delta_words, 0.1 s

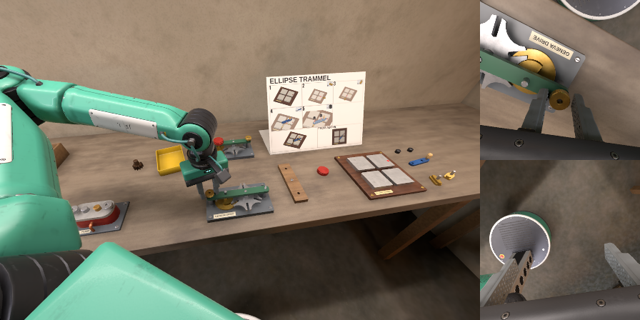R 527 71 -5, 0 100 0, 91 0 -41, 110. L -89 412 328, 0 100 0, -90 0 -44, 31. Base. Head 24 41. Camera 1333, 0 66 75, 100 0 0

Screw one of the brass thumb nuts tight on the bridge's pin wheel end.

R right 0 L down 1 ccw 28 B500500500 E500500
